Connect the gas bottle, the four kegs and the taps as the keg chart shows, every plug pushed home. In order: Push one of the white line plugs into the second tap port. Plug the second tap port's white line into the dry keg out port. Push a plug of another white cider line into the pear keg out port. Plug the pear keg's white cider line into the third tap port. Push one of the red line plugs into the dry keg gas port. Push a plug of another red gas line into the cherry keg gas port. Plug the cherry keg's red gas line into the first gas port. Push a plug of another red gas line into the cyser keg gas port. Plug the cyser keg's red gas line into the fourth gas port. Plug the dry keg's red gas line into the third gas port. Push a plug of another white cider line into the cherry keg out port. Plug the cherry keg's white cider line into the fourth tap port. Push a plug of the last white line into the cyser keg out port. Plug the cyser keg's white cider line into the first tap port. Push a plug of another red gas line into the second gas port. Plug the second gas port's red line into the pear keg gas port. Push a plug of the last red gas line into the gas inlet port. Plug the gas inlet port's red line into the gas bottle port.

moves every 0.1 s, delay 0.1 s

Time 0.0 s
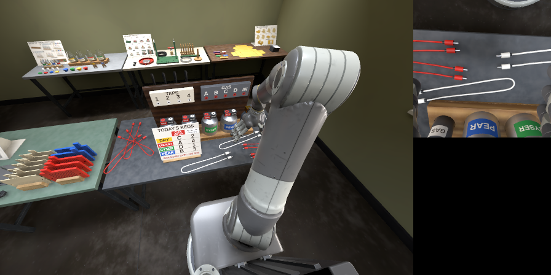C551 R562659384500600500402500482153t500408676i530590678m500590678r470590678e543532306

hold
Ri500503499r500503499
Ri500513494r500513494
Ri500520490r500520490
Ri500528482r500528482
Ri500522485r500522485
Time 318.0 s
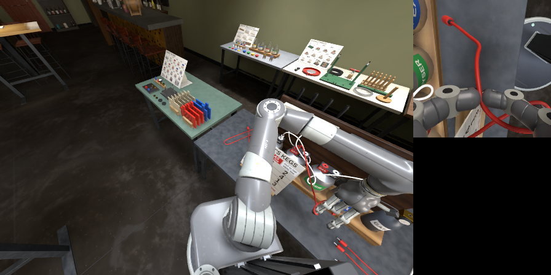C551 R635661287500600500424500435000t500486658i530595677m500509660r470583681e562593353

hold
hold
hold
hold
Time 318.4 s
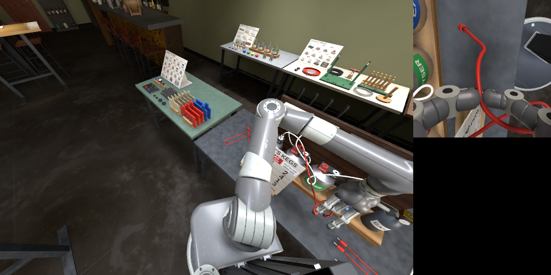C551 R635661287500600500424500435000t500486658i530595677m500509660r470583681e562593353

R499500498
hold
hold
hold
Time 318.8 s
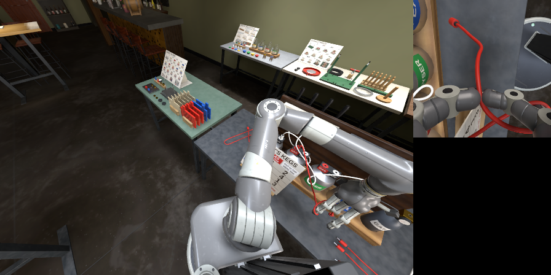C551 R635661287500600500424500435000t500486658i530595677m500509660r470583681e562593353

hold
hold
hold
hold
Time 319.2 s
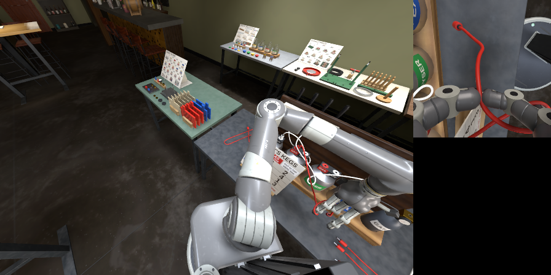C551 R635661287500600500424500435000t500486658i530595677m500509660r470583681e562593353

hold
hold
hold
hold
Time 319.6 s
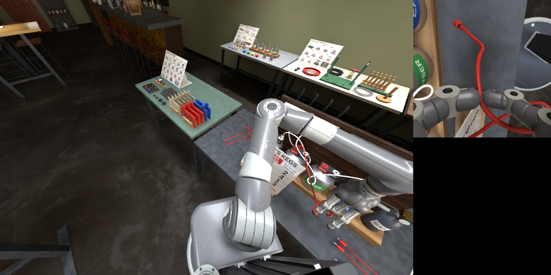C551 R635661287500600500424500435000t500486658i530595677m500509660r470583681e562593353

hold
hold
hold
hold
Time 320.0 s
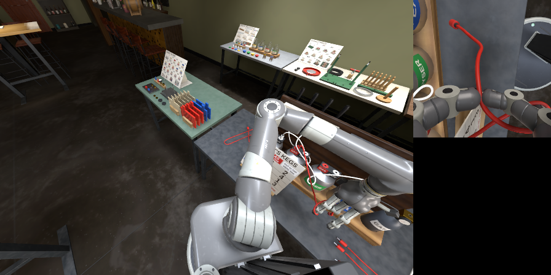C551 R635661287500600500424500435000t500486658i530595677m500509660r470583681e562593353

hold
hold
hold
hold
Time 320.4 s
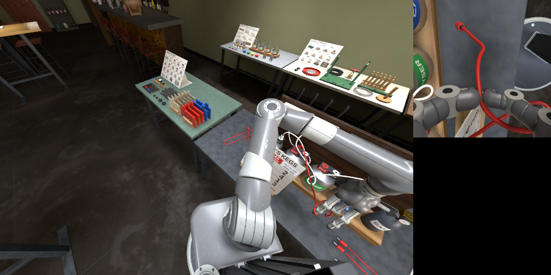C551 R635661287500600500424500435000t500486658i530595677m500509660r470583681e562593353

hold
hold
hold
hold
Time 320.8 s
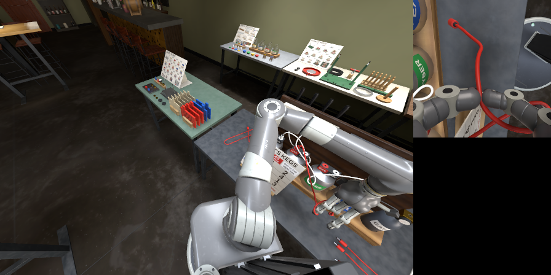C551 R635661287500600500424500435000t500486658i530595677m500509660r470583681e562593353

hold
hold
hold
hold
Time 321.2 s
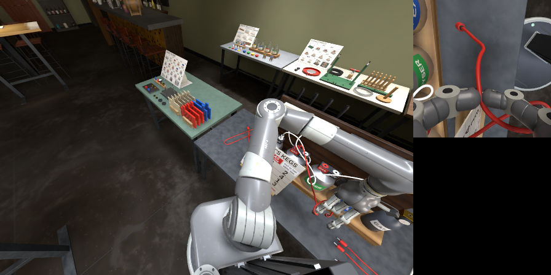C551 R635661287500600500424500435000t500486658i530595677m500509660r470583681e562593353

R499501499500499500500
R500504504500503500500
R502507510499508500500
R503508514499510500500
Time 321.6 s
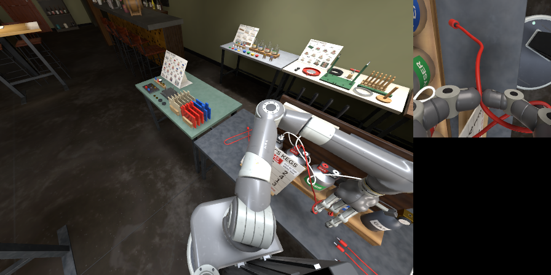C551 R635663289500600500419500441000t500486658i530595677m500509660r470587679e561597355

R503509514500511500500
R502514509500511500500
R502519506501510501500
R502521504501510501500
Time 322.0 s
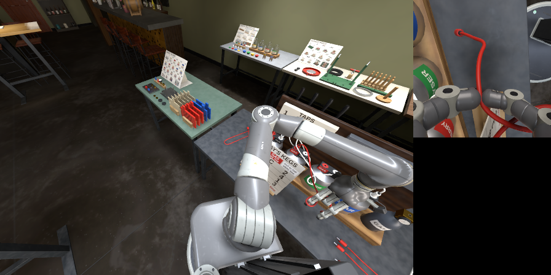C551 R637669293500600500410500456000t500486658i530595677m500509660r470592678e561606357

R502521503500511500500e502529503
R501520503500511499500
R501520504500510499500
R501520502500507500500
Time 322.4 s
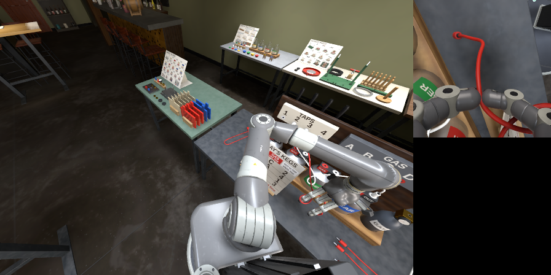C551 R637677295500600499405500470000t500486658i530595677m500509660r470592677e562615358

R500520501500504500500
R500520501501503500500
R499520501500502500500
R500520501500502500500
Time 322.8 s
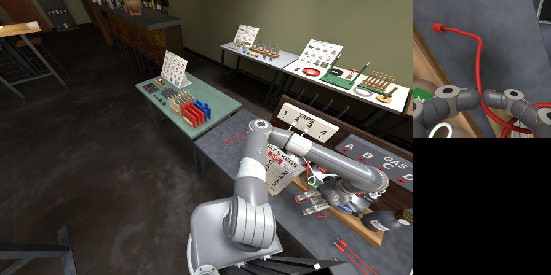C551 R638687296500600499403499477000t500486658i530595677m500509660r470593677e561626358

R500520501500503500500
R499520500500503499500
R499520501500502499500
R499520501500502500500e498522497
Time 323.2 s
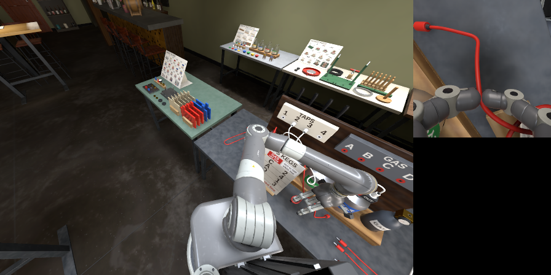C551 R637697296500600499402500481000t500486658i530595677m500509660r470592677e560634357

R500519500500502500500
R500512500
hold
hold
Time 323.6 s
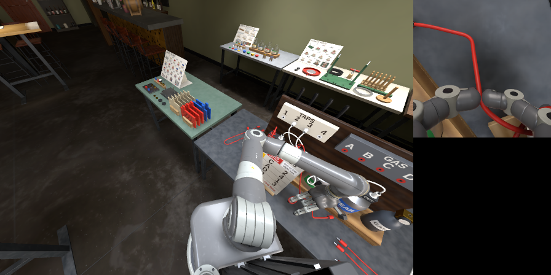C551 R637702296500600499401500483000t500486658i530595677m500509660r470592677e559640356

hold
Rt500511495i500503498m500480489r500505498
Rt500495508i500514492m500500505r500516492
Rt500474516i500524485m500525514r500528483
Rt500466516i500521487m500537515r500524485
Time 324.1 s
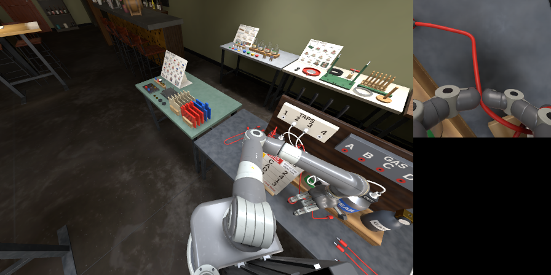C551 R637701296500600499401500483001t500486659i530598674m500510662r470595676e559640356

Rt500467511i500515490m500540511r500523483
Rt500481504i500509493m500522505r500516486
Rt500492501i500506495m500507501r500513488
Rt500499499r500509491
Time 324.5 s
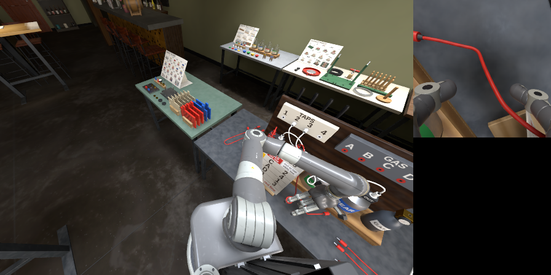C551 R637701296500600499401500483075t500452676i530621660m500549678r470624658e559640356

Rt500501499r500505495
Rm500499500r500501499
R503500500t500499500r500499501
R509500500r500497503
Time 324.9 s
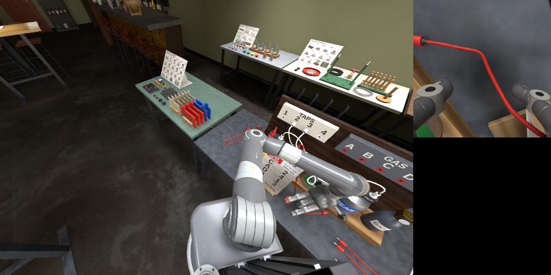C551 R637701296500600499401500483076t500450676i530624657m500549678r470632650e559640356

R513499500r500496504
R514498500r500496504
R512496500r500496504
R508492499r500497503
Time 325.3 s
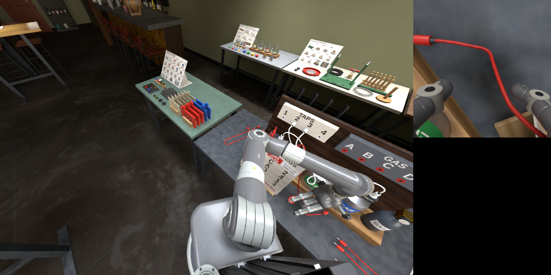C551 R642701296499600499401499483076t500450676i530624657m500549678r470628654e563639355

R505487499r500497503
R502482500
R500479500
R499475499
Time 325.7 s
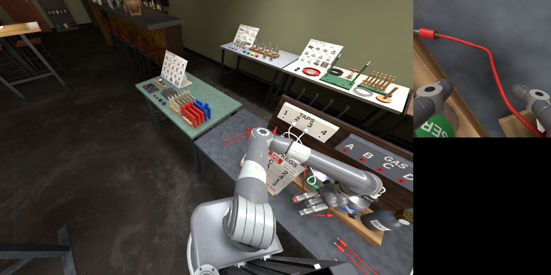C551 R645696296500600499401500483076t500450676i530624657m500549678r470624657e566634355

R498472498
R497472497e500479502
R496473497r500501499e500480501
R496475497e501480501
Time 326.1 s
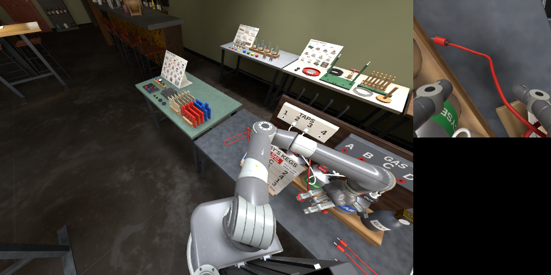C551 R644682295500600499401500483076t500450676i530624657m500549678r470624658e566622356

R498482497
R499493498r500501499
hold
hold
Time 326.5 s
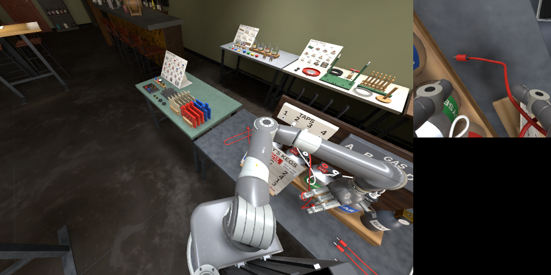C551 R643677294500600499401500483076t500450676i530624657m500549678r470624657e566619356

hold
hold
hold
hold
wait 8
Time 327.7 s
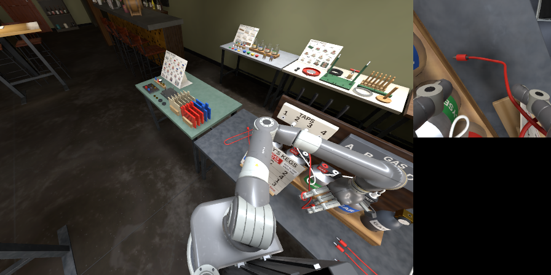C551 R643677294500600499401500483076t500450676i530624657m500549678r470625657e566619356

hold
hold
hold
hold
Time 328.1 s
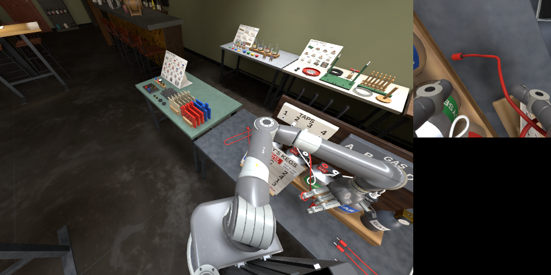C551 R643677294500600499401500483076t500450676i530624657m500549678r470625657e566619356

hold
hold
hold
hold
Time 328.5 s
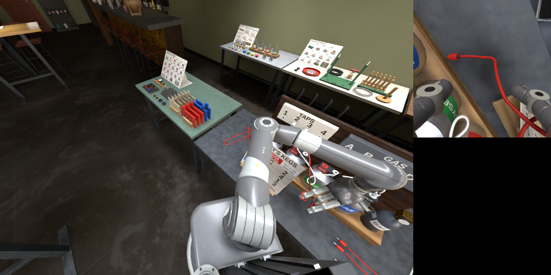C551 R643677294500600499401500483076t500450676i530624657m500549678r470625657e566619356

hold
Re499490500
Re498481500
Re498477499
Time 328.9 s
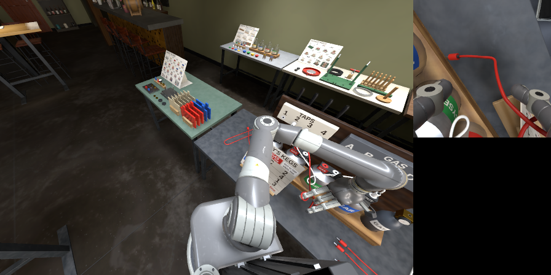C551 R643677294500600500401500483076t500450676i530624657m500549678r470625657e566617356

Re497477499
Re496477499
Re497478498
R499501496500504498500e497483498
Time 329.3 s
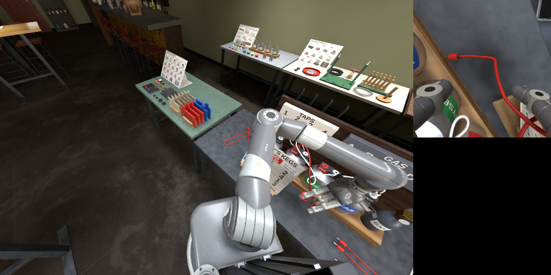C551 R643677294500600500401500483076t500450676i530624657m500549678r470625657e565607355

R499503489499511496500e497499501
R498505484498514494500e496514504
R497506484498515494500
R495506484498515494500
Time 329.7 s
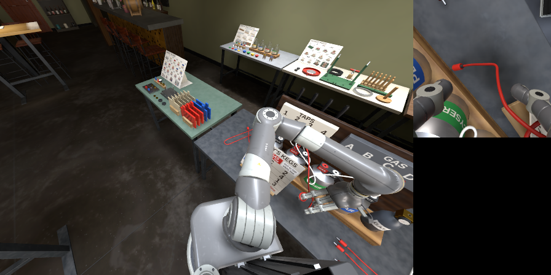C551 R642678289506600498400506499076t500450676i530624657m500549678r470625657e564606356

R495506483498515494500
R494507484498515494500
R493507485498514494500
R491506486498514493500
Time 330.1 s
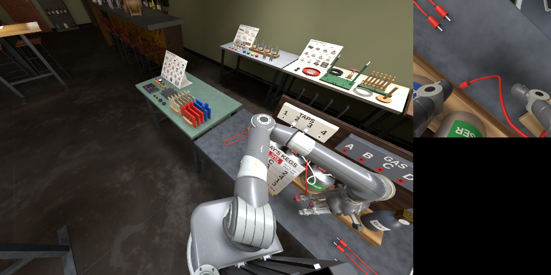C551 R640681282514599492404516522076t500450676i530624657m500549678r470625657e562616358

R491506486498515493500
R490507487498515494500
R489507488498514494500
R488507488497514494500
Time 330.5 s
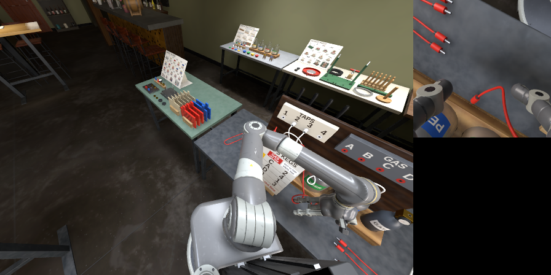C551 R636684276521597485413526543076t500450676i530624657m500549678r470625656e556628359

R487508489497514494500
R487508489498514494500r500499501
R486508490498514494500e481532495
R492499489499511496500e492519497
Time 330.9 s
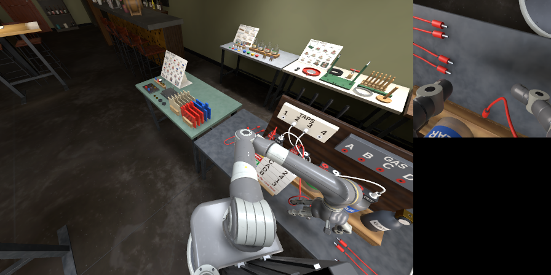C551 R631687271526594477428535560076t500450676i530624657m500549678r470626656e548642359

R503484489r500498502
R511476488
R512474488
R511473488r500498502
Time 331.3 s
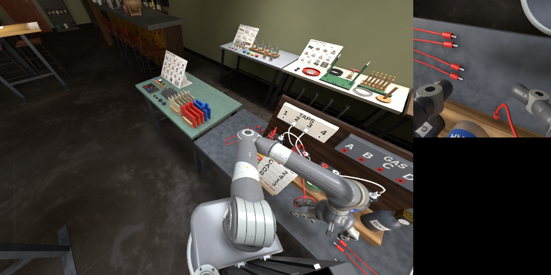C551 R632680267527593475434537565076t500450676i530624657m500549678r470626656e551641358

R511473488r500498502
R512474488
R512473489r500497502
R508480491r500497502
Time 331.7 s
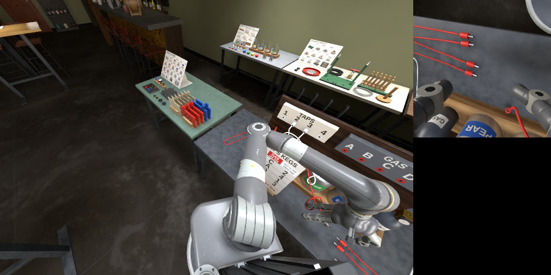C551 R638667261527593475433536565076t500450676i530624657m500549678r470625657e564626357

hold
R500499499
Rr500499501
hold
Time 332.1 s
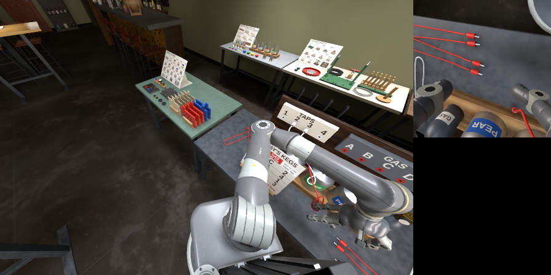C551 R638665260527593475433537565076t500450676i530624657m500549678r470624657e566624356

Rr500499501
Rr500499501
R497506498501501502500
R492515495504502505500
R489521493507503507500
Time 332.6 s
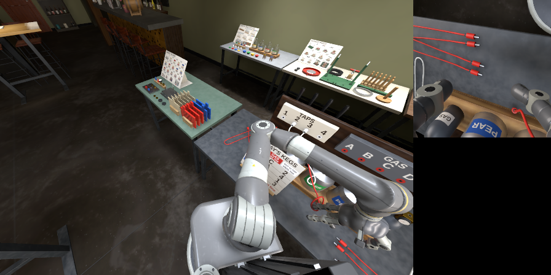C551 R638666260525593475433536566076t500450676i530624657m500549678r470625657e566624356

R487522492508503507500
R487522493507503507500
R486522493507503507500r500498502
R488524494508503508500e523494488
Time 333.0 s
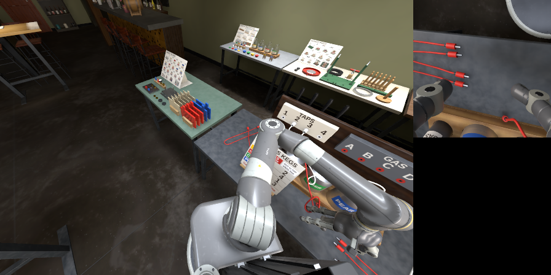C551 R632675257515598484434521572076t500450676i530624657m500549678r470625656e573619353

R492526496510504508500r500497503e527494485
R495528498511504508500e529489482
R495528500511504508500r500496504e528489481
R494527500511505508500r500496504e529493478
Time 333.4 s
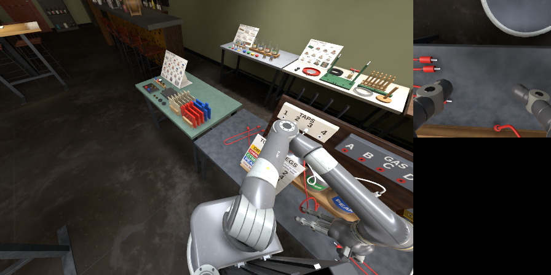C551 R628688256501600500439500579076t500450676i530624657m500549678r470626655e587614344

R494526501511505508500e528494478
R494527502511504508500r500495504e526497478
R493527504511505508500e526500475
R493526504512505508500r500498502e526501475
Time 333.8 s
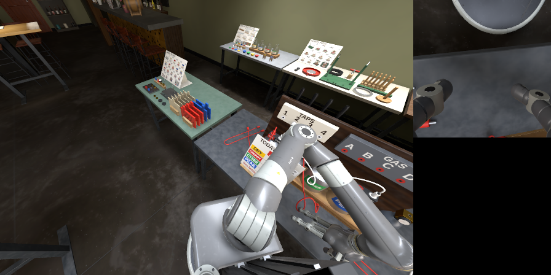C551 R625700257489598517446480582076t500450676i530624657m500549678r470622659e599613335

R493525505512505508500r500503498e525503474
R495518500510504506500r500503497e522499475
R500504492507503504500
R504495486506503503500r500503497
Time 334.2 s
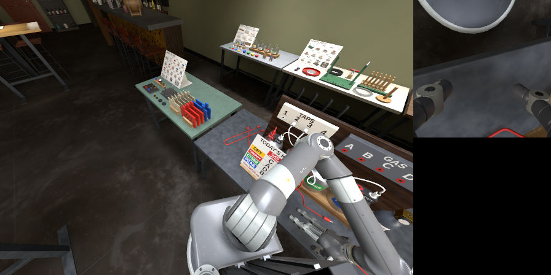C551 R622709259482593532454463581076t500450676i530624657m500549678r470623659e606614326

R504494484505502503500
R504494485505502503500r500505496
R504494485505502503500r500505496
R503496489504502502500r500503497
